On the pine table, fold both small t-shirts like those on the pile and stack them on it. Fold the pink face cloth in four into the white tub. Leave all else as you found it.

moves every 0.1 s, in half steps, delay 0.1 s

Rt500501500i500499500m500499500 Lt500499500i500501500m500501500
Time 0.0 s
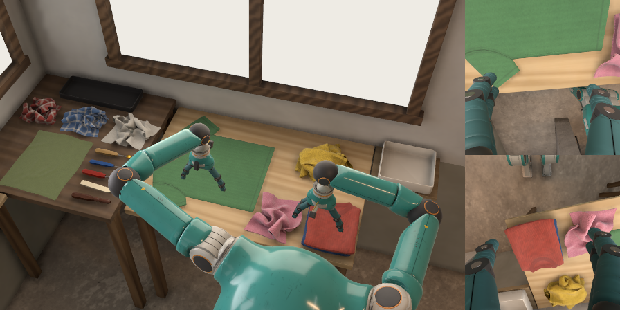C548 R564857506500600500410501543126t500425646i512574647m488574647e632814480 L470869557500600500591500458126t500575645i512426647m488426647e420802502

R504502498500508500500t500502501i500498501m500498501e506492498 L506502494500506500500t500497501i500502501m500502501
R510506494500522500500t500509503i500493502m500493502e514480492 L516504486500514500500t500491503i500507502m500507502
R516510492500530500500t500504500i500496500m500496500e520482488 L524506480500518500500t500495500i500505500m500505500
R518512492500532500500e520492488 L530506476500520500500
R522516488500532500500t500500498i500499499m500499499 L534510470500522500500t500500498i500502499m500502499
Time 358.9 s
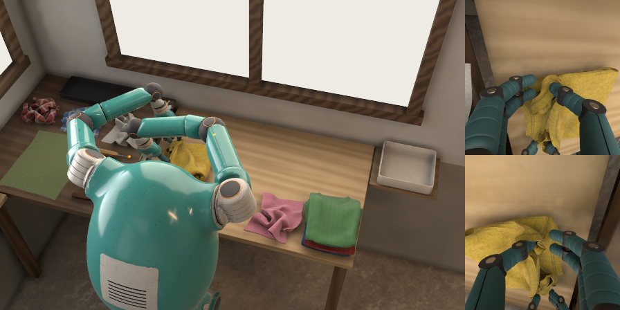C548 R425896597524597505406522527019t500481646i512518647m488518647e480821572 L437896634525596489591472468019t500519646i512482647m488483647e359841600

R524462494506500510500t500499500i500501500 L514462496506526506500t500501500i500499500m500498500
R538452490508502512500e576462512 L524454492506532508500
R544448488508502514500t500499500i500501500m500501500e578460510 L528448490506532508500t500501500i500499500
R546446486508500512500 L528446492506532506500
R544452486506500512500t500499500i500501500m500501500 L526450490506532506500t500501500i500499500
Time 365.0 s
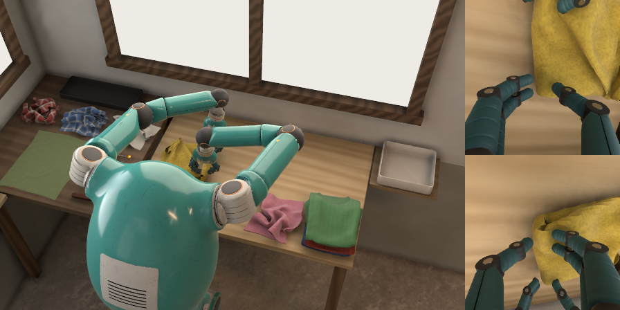C548 R468896592491598520403486522027t500477646i512522647m488521647e543821561 L474896620483598486403486521026t500523646i512479647m488479647e415833602

R500524500 L500524500
R500524498 L500524500
R500518500 L500518500
R502510500 L500510500
hold
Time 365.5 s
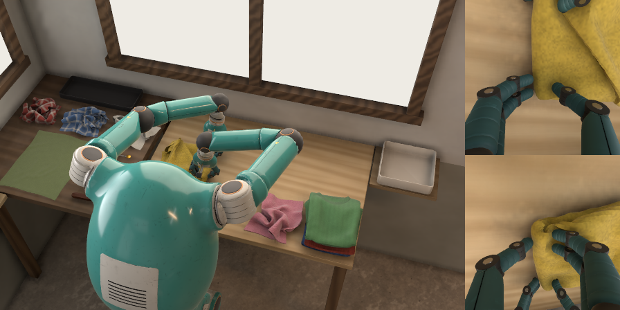C548 R468902592490598520403486521027t500477646i512522647m488521647e543825560 L474902620483598486403486521026t500522646i512479647m488479647e415836601

R502506500500500500500m500501500 Lm500499499
Rt500503500i500496500m500497500 Lt500497500i500503500m500503500
Rt500506498i500496499m500495498 Lt500495499i500505499m500505499
Rt500512496i500492498m500490497 Lt500490497i500508498m500509498
Rt500515494i500489497m500488496 Lt500487496i500510497m500511497
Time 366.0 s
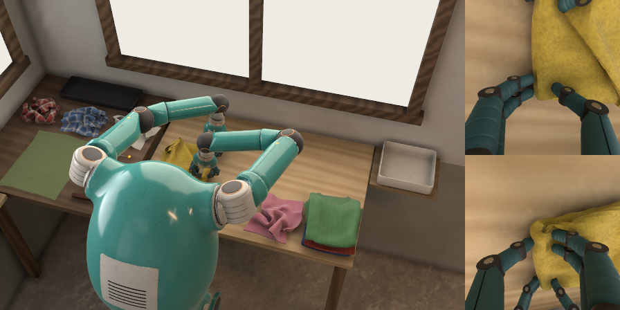C548 R468902592489597520403485521023t500480645i512520646m488520647e543825560 L474903620483598486403486521023t500521646i512481647m488481647e415836600

Rt500513495i500489497m500489497 Lt500488496i500510497m500510497
Rt500515493i500485495m500487495 Lt500485494i500513496m500512496
Rt500513494i500486495m500487495 Lt500485493i500513495m500513495
Rt500513494 Lt500484492i500513495m500514495
Ri500487495 Lt500483492
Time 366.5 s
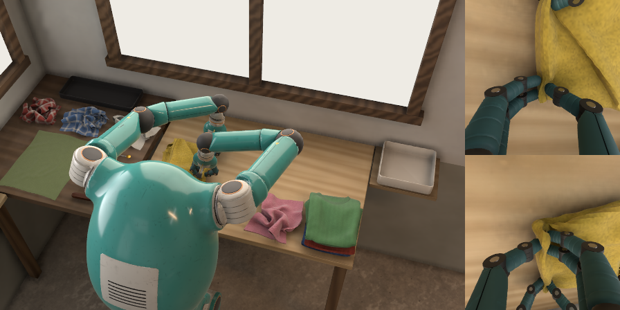C548 R468902592490597520403485521003t500492641i512513644m488511644e543825560 L474903620483598486403486521004t500511643i512490644m488490645e415836600

Ri500487496m500488496 Li500513495
Rt500513494 Lm500514494
Rm500487495 Lt500482491
Rt500514493i500486495m500486495 Lm500515494
Li500514494
hold
Rt500515493m500486494 Lm500515493
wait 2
R496496500498500496500t500515492i500485494 L496492502498500498500
R490488502498500494500m500485494 L488482504498500496500
R484478504498500492500 L482476506500500494500e464486518
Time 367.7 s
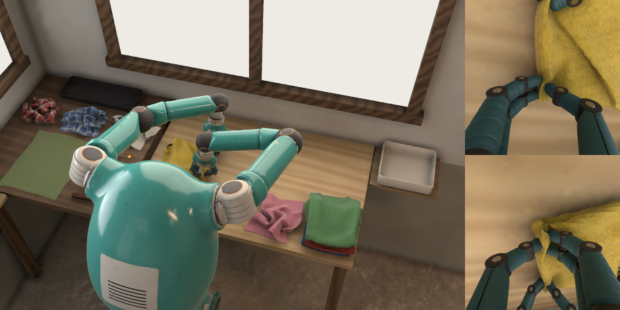C548 R467901592491598520403487521001t500493642i512512645m488510645e542825561 L474901621484598485403487521003t500511643i512491645m488490645e415836601

R480470506498500492500i500485494 L480472506500500494500
R478466504498500494500t500516492e470472520 L478466506498500494500
R476466504500500494500 L478464506498500494500
R476464506500500494500 L476464504498500494500
R474460506498500494500i500485494m500486494 L474460504498500494500
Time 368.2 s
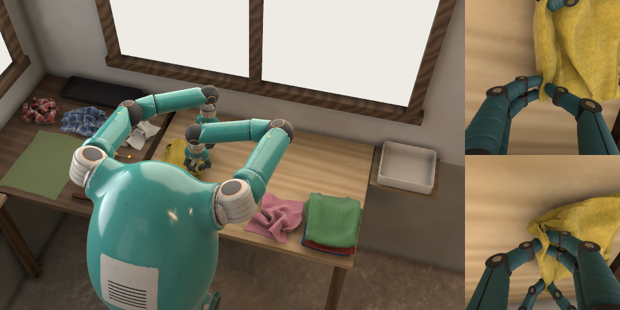C548 R462893593497598519403493521000t500493643i512511645m488509645e535819566 L468893622489598485403493521003t500511643i512491645m488490645e405832605

R474454506498500494500t500516491 L472456506498500494500
R472452504498500494500 L472454506498500494500
R472452504498500494500t500517491i500485493m500485493 L474452506498500494500
R474452504498500494500 L474450506498500494500
R478450504498498494500 L476450504498500494500
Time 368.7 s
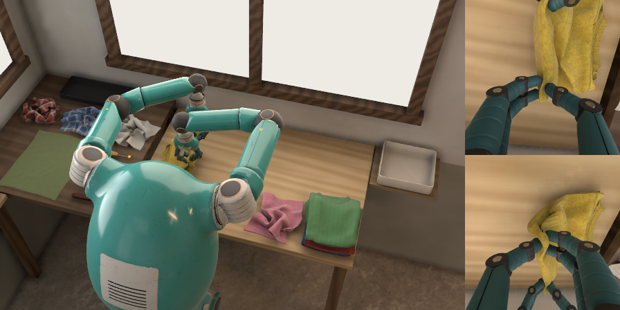C548 R455881595503599517402499521000t500493643i512510645m488508645e526812570 L461881624495599483402499521003t500511643i512491645m488490645e394828608

R480448504498498494500 L478448504498498494500
R480446504500498494500 L478446504498496494500
R480444504500496494500 L480444504498496494500e470460504
R484444502498496494500 L482444504498498494500e472450504
R488444500498496494500 L484442502498498494500e474458502
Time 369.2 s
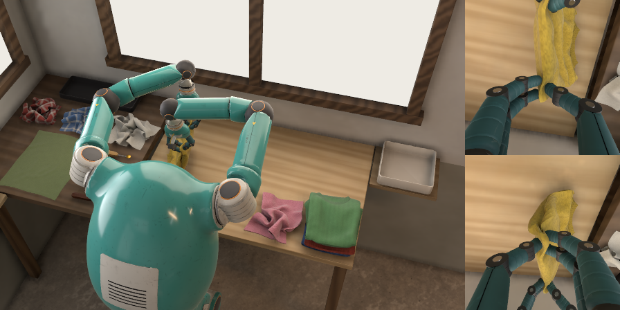C548 R449866596508598516402505519000t500493643i512510645m488508645e518803572 L455866625502598482402505519003t500511643i512491645m488490645e386821609

R498442498498492492500e486458496 L486442498498492494500e476472500
R506436496500486490500e494454492 L490438498500486492500e476474498
R512434496500484490500e500456490 L492434496500482490500
R514438494498482490500e502462490 L492436496498482490500t500482491
R512444494498482492500e500464490 L494446496498484492500
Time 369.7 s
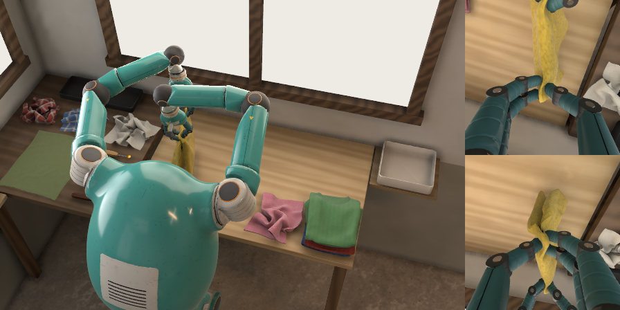C548 R451848595514598517401513506000t500493643i512510645m488508645e515790570 L452848624512598482401513506002t500510643i512491645m488490645e378811609

R508456496500484492500e498472492 L494456498500484492500
R506476498500492494500 L496476498500490494500
Lt500482491
R500500500
hold
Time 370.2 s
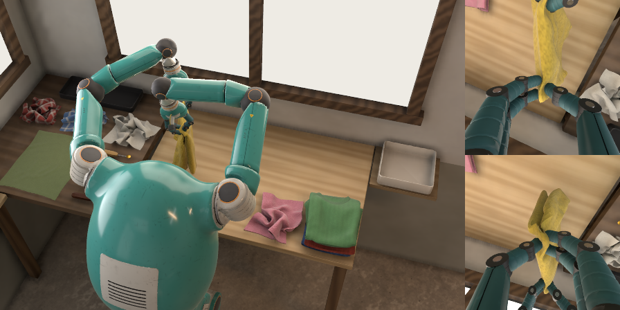C548 R452842594517597517402517499000t500493643i512510645m488508645e515787569 L451842624517597483402517499002t500510643i512491645m488490645e375809608

hold
Lm500516493
hold
R500500500500498500500
hold
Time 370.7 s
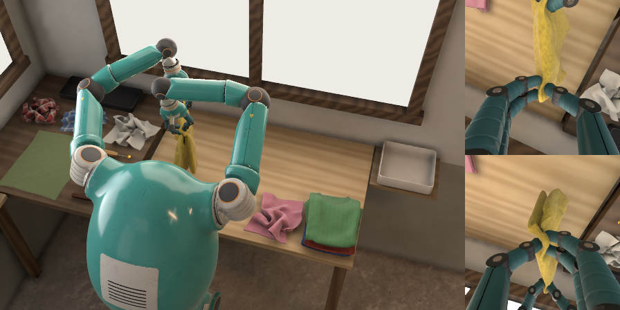C548 R452842594517597517402517499000t500493643i512510645m488508645e515787569 L451842624517597483402517499002t500510643i512491645m488490646e375809608

hold
hold
R506496500502490496500 L500494496502488496500
R512490498504478490500 L498490494504476490500
R516486496504472488500 L496486492504472488500
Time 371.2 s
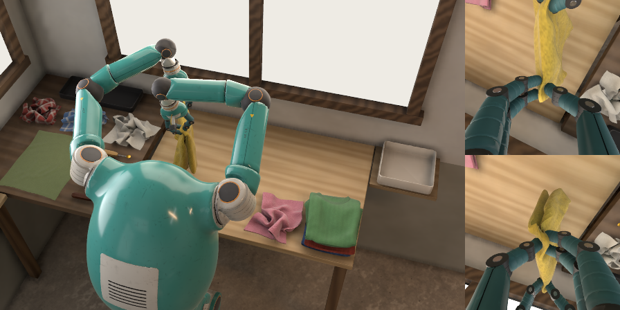C548 R453841594518596520403521491000t500493643i512510645m488508645e516786568 L452841623522597486403521491002t500510643i512491645m488490646e372809608

R518484496504472488500 L496486490504472488500
R522482498504472488500 L498482488504472488500
R526480498506472488500 L498480488504472488500
R528478498506472488500 L498480486504472488500
R528478496504472488500e524468480 L498480486504474488500
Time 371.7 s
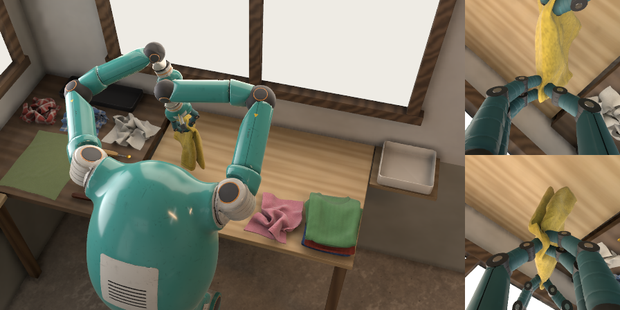C548 R459836594522593529410531470000t500493643i512510645m488508645e519783566 L451836621534594496410531470002t500510643i512491645m488490646e365808606

R528478496504474488500e524460476 L498478486504474490500
R528478498504474488500e526468478 L496478484504472490500
R530480498504472488500e526478478 L498478484504472488500
R530482498504472488500 L498482484504472488500
R528484498504472490500 L498486484504472488500
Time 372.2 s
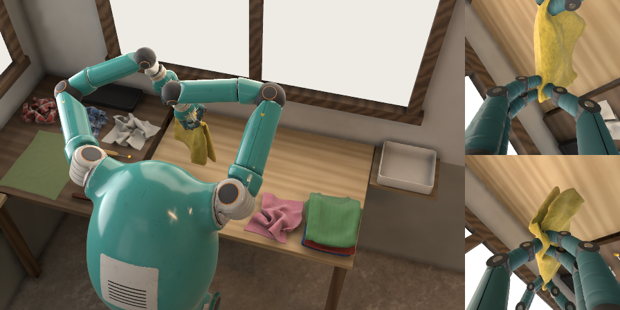C548 R467830593523589539426542448000t500493643i512510645m488508645e528775560 L451830617543590511426542448002t500509643i512491645m488490646e356806603

R526482498506472490500 L498484484506472488500
R526490498508472490500 L502490482508472492500
R528494500510472492500 L504494478510470492500
R530496502510470492500 L508496474510470494500
R530496502512470492500i500484493 L508496472510470494500i500515494
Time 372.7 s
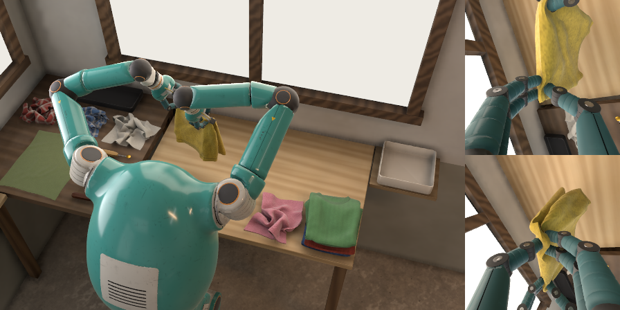C548 R475827593518584552446552434000t500493643i512510645m488508645e538775554 L451827612545584530446552434001t500509643i512491645m488490646e355803602

R530494502512470494500 L510494470512468494500
R530494502512470494500 L510496470512468494500
R528496504512470492500 L512498472512470494500t500482491i500515493
R526498504512470492500e550524468 L512498476510470492500
R522498502510470494500 L510498478510468492500
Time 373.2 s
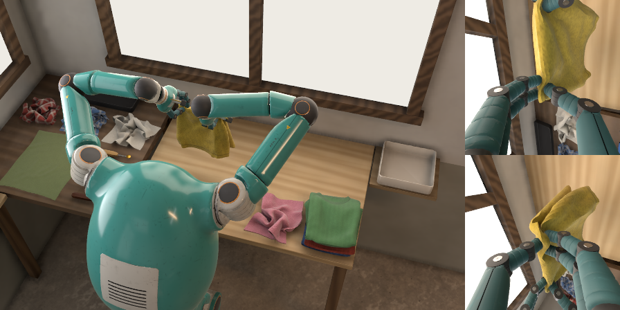C548 R481826594508577563468562428000t500493643i512510645m488508645e549777547 L454826605539578549467562429001t500509643i512491646m488490646e363799604

R518498502510472494500 L506498482510470494500e554476508
R510496500508482496500 L504496490508482496500m500517493
hold
Lm500517492
Lm500517492
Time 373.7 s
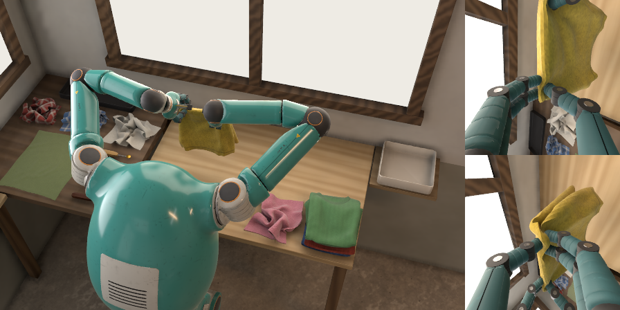C548 R484825595500573568482567428000t500493643i512510645m488508645e557782540 L455825602533573560481567428001t500509643i512491646m488490646e373795606

hold
hold
hold
hold
hold
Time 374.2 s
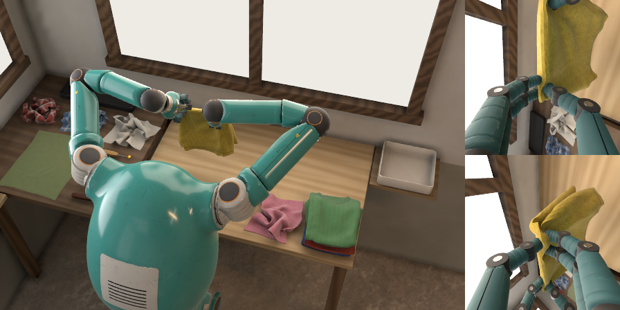C548 R484826595500573568482567428000t500493643i512510645m488508645e557782541 L455825602533573559481567428001t500509643i512491646m488490646e373795606

hold
hold
hold
hold
hold
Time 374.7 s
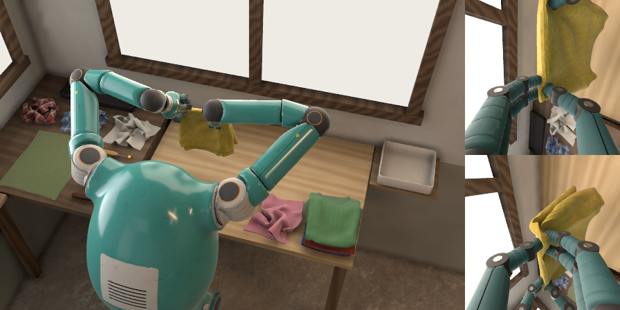C548 R484826595500573568481567428000t500493643i512510645m488508645e557782541 L455825602533573559481567428001t500509643i512491646m488490646e373795606

B499499500
B495496500
L500500498 B487489500
B477482500
B469475500
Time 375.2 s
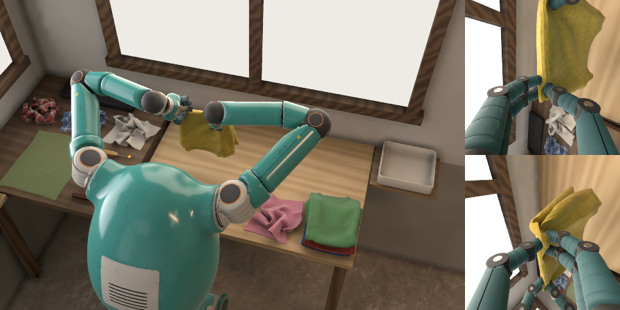C548 R486826590500573568482567428000t500493643i512510645m488508645e560782535 L457826597534573559481567428001t500509643i512491646m488490646e375796600

B463470500
B460468500
B459467500
B460468500
B463470500
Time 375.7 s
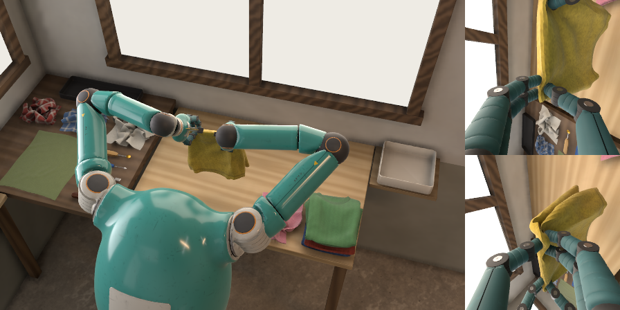C548 R496826563500573568481567428000t500493643i512510645m488508645e570782509 L468826571533573559481567428001t500509643i512491646m488490646e385795575

B469475500
B476481500
B484487500
R498502506
B499498500
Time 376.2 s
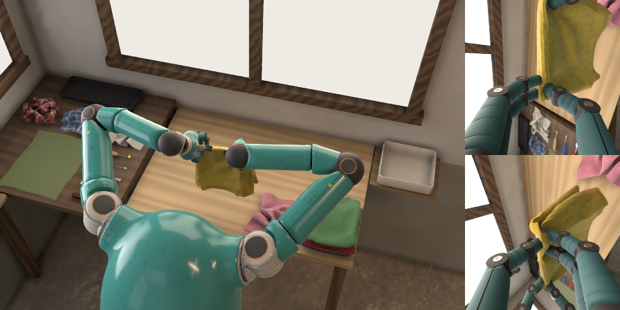C548 R502825549500573569481567428000t500493643i512510645m488508645e575782496 L473825557533573560481567428001t500509643i512491646m488490646e390795562

B500497500
B499492500
B498488500
B497485500
B497482500
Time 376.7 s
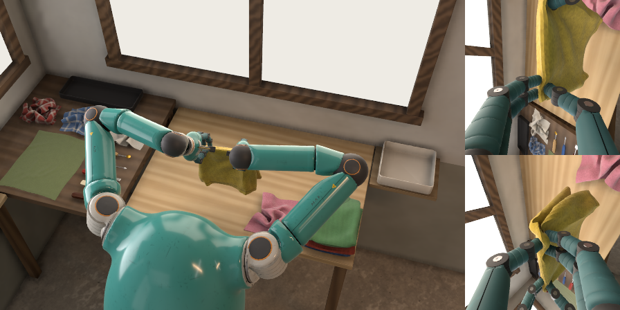C548 R505826548500573568481567428000t500493643i512510645m488508645e578782495 L476825556534573559481567428001t500509643i512491646m488490646e393795560

B496479500
B496476500
B496473500
B495471500
B494469500
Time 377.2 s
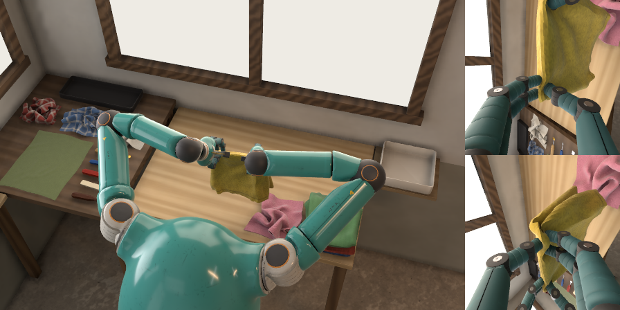C548 R516826543500573568482567428000t500493643i512510645m488508645e588782489 L488826550534573559481567428001t500509643i512491646m488490646e404795555

B494467500
B494465500
B494463500
B494462500
B494462500
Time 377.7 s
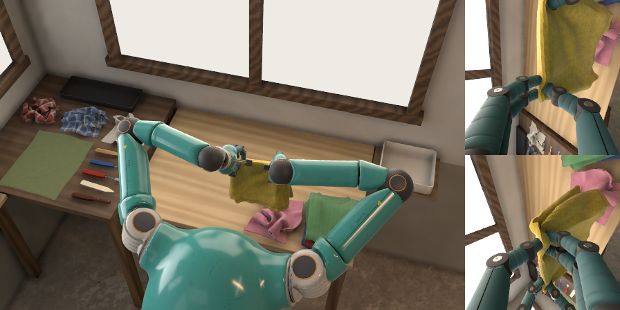C548 R535826533500573568481567428000t500493643i512510645m488508645e609782479 L506826540534573559481567428001t500509643i512491646m488490646e424795544

B494461501
B493461501
B493461500
B493461500
B494461500
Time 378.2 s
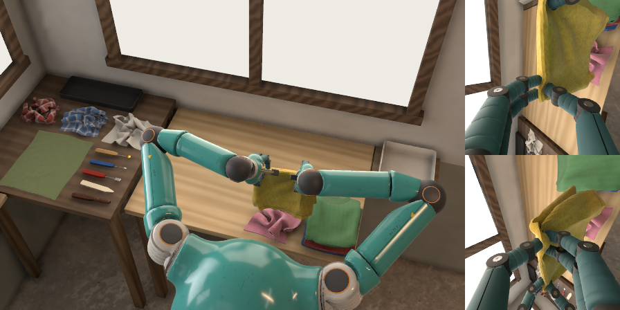C548 R552826524500573568482567428000t500493643i512510645m488508645e624782471 L523826532533573559481567428001t500509643i512491646m488490646e439795537

B494462500
B494463500
B494465500
B494467500
B495469500
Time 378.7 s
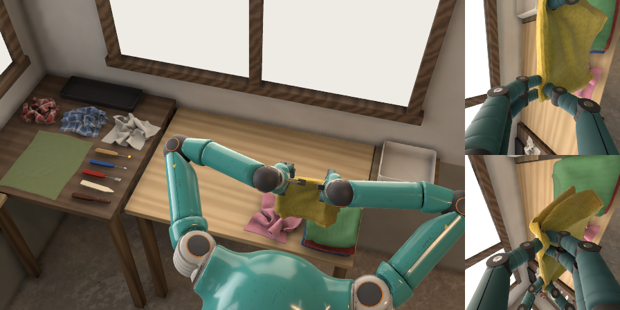C548 R570826515500573568482567428000t500493643i512510645m488508645e642782462 L542826523533573559481567428001t500509643i512491646m488490646e457795527

B495471500
B496474500
B496476500
B497479500
B497482500
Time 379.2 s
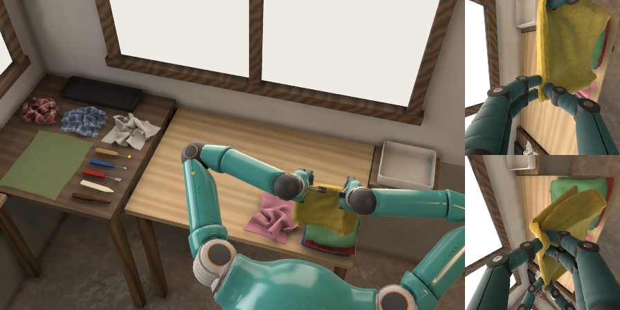C548 R584826508500573568482567428000t500493643i512510645m488508645e658782454 L556826515533573559481567428001t500509643i512491646m488490646e473795520

B497486500
B498489500
B499492500
B499495500
hold
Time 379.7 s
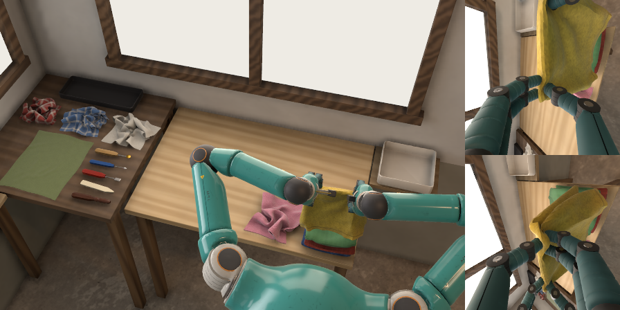C548 R589826506500573568482567428000t500493643i512510645m488508645e662782452 L561826513533573559481567428001t500509643i512491646m488490646e478795517

hold
hold
hold
hold
hold
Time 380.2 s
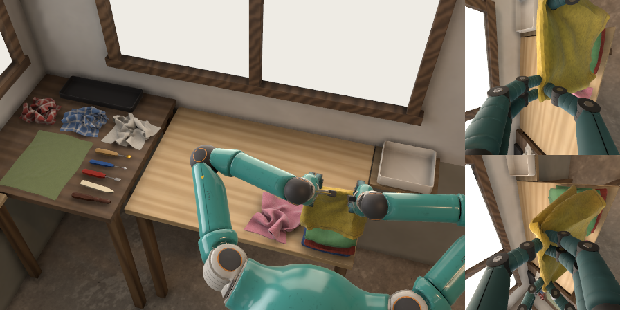C548 R589826506500573568482567428000t500493643i512510645m488508645e663782452 L561826513533573559481567428001t500509643i512491646m488490646e478795517

hold
hold
L500500500
hold
hold
R506500522 L504500522
